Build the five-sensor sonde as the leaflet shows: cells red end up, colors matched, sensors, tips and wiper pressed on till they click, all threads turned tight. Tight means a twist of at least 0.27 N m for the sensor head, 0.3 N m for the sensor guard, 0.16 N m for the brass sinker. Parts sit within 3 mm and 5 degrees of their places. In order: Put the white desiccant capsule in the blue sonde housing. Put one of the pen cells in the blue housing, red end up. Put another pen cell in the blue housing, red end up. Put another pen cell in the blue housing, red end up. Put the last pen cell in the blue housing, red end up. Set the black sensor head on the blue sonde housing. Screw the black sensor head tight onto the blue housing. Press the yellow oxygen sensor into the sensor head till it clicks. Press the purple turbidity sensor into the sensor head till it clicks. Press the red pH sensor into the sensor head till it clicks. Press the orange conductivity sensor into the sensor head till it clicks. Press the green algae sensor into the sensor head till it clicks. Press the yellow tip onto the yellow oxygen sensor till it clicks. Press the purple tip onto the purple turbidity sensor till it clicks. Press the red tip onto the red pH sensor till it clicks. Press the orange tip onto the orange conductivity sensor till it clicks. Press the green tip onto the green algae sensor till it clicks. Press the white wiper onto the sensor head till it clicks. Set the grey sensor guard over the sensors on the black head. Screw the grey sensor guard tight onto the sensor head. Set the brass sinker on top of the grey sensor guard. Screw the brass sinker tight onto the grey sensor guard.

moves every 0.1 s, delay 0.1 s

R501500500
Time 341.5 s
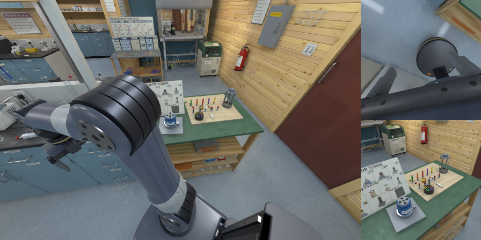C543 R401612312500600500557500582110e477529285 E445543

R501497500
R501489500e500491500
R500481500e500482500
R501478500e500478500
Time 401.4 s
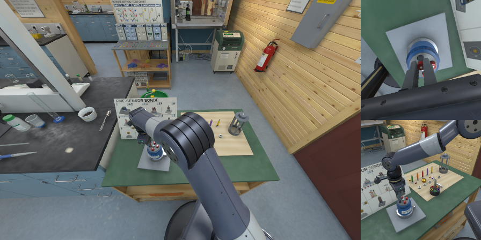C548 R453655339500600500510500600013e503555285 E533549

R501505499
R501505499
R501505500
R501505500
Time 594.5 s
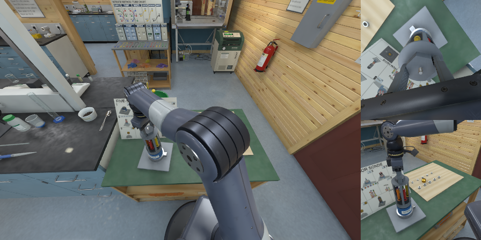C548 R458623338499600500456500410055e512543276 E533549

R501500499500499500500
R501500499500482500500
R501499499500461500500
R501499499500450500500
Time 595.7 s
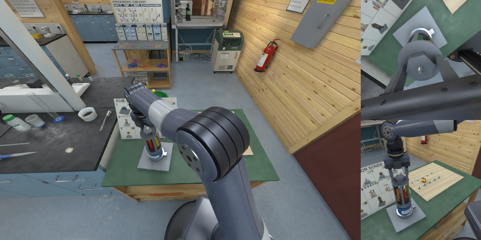C548 R458623338500600500594500467060e512544276 E533549

R501499499500447500500
R501499500500447500500
R501500500500448500500
R501500499500447500500
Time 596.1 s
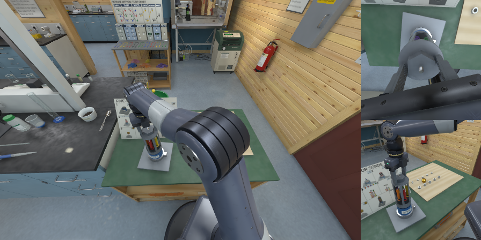C548 R458623338500600500589500545060e512544276 E533549

R501499499500447500500
R501499499500447500500
R501500499500447500500
R501500499500448500500
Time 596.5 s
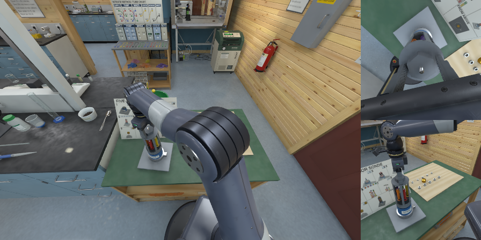C548 R458623338499600500528500596060e512544276 E533549

R501499500500448500500
R501499500500447500500
R501499499500447500500
R501499499500447500500
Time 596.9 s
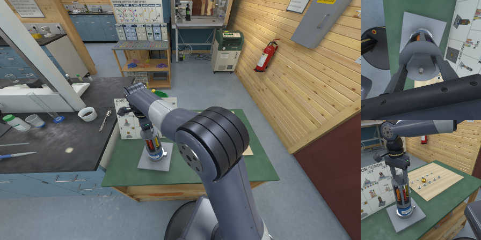C548 R458623338500600500451500587060e512544277 E533549

R501499499500447500500
R501499499500447500500
R501499499500449500500
R501500500500465500500
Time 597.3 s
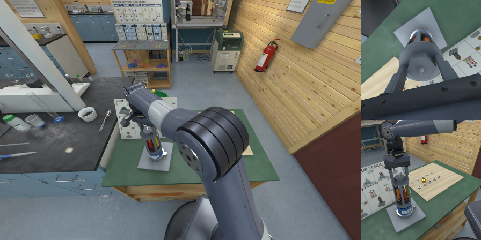C548 R458623338500600499403500525060e512544276 E533549

R500500500500486500500
hold
R501499499
R501499499501500500460
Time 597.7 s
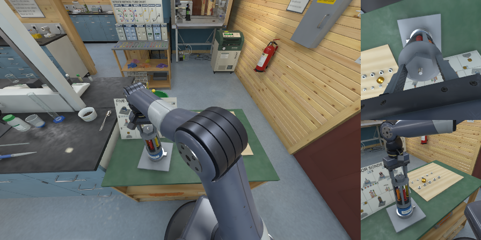C548 R458623338500600499400500493060e512544277 E533549

R501499499501500500460
R501499499500500500460
R501499499500500501460
R501499499500502501490
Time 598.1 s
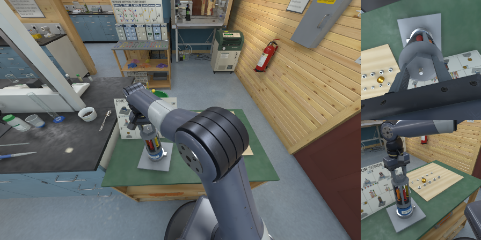C548 R458623338500600500400500493047e512544276 E533549

R500499499500518500490
R500499499500539500490
R501500499500551501500
R501500499500553501500
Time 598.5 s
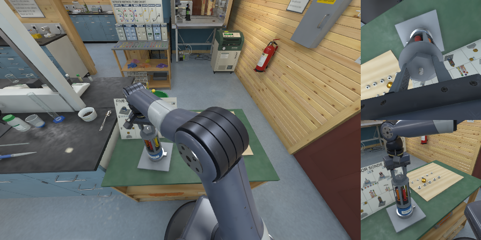C548 R458623338500600500402500522046e512544276 E533549

R501500499500553501500
R501500499500553500500
R501500499501552500500
R502500499501553500500
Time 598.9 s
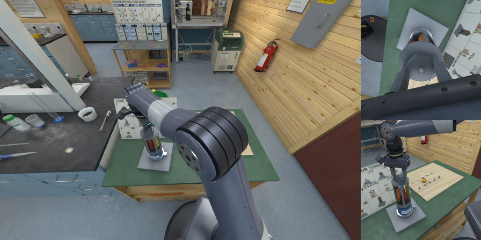C548 R458623338500600499449501586046e512544277 E533549

R502500499501554500500
R502500498501553500500
R502500498501553500500
R502500498501553500500
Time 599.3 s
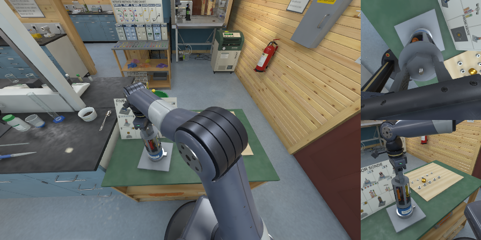C548 R458623338500600499527501596046e512544277 E533549

R502500498501553500500
R502500498501552500500
R501500497501553499500
R501500497500553499500
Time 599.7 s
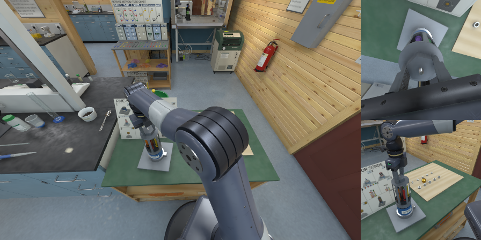C548 R458623339499600500588501548046e512544276 E533549

R501500497500552499500
R501500497500553499500
R501500497500552499500
R500500497500553499500
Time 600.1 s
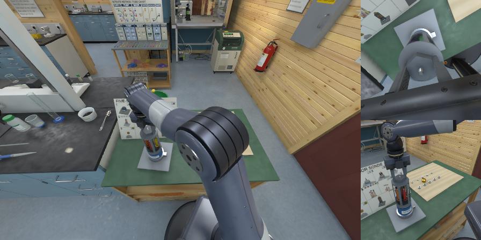C548 R458623339499600500595501469046e512544276 E533549

R500500497500554499500
R500500497500553499500
R500500497500553499500
R500500498500552500500
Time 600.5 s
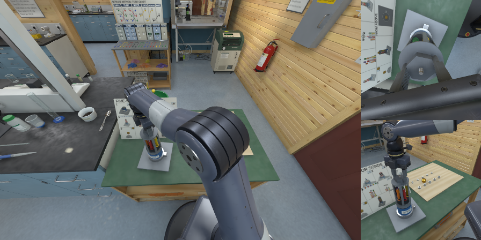C548 R458623339499600500544500410046e512544276 E533549

R500500498500553500500
R499500498500551500500
R499500498500535500500
R499499498500514500500
